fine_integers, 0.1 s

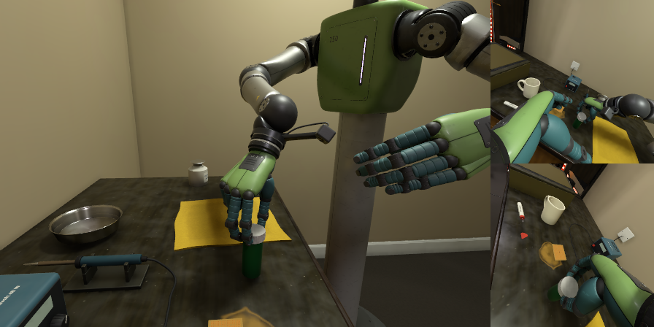R 592 227 98, 1 0 -100, 92 40 1, 34, tips 16 20 125, 25 69 125, 6 68 125, -10 43 56, -22 42 51. L 454 360 245, 17 -85 -50, -98 -19 -1, 96, tips 16 13 123, 21 -105 125, 4 -107 125, -12 -107 122, -28 -105 102. Camera 820 576 334, -50 -82 -26, -85 52 1
59189,22668,9829,17118,26238,9,3392,1640,1969,12460,2458,6937,12542,603,6785,12533,-993,4305,5566,-2189,4174,5112,45432,35998,24508,17591,-14537,10227,9600,1566,1275,12287,2128,-10478,12455,411,-10659,12505,-1238,-10658,12158,-2826,-10476,10199

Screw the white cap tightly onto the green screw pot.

59189,22668,9429,17120,26236,9,1848,1925,5556,11241,2139,5008,11943,567,5129,11854,-1002,4322,5528,-2152,4178,5128,45434,35995,24506,17588,-14538,10228,9600,1565,1290,12266,2123,-10538,12431,419,-10597,12484,-1233,-10677,12153,-2796,-10441,10235
